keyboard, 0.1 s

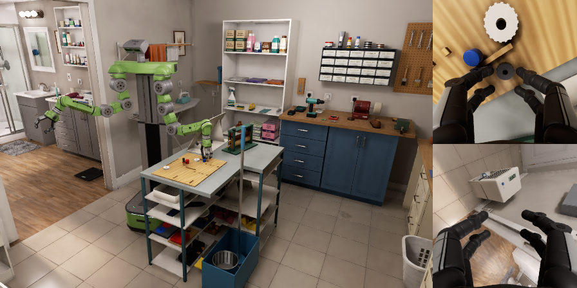R -1252 631 1961, -56 71 -44, -56 -71 -43, 53, tips 19 -34 146, 18 35 146, -18 35 146, -18 -34 146. L -70 870 2031, 0 100 0, -44 0 90, 35, tips 18 25 146, 18 -26 146, -18 -25 147, -18 25 147. Base. Camera 896, 0 35 94, 100 -1 0

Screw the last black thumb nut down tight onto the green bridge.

L> x9 thumb 0 -1 0 middle 0 1 0 ring 0 -1 0
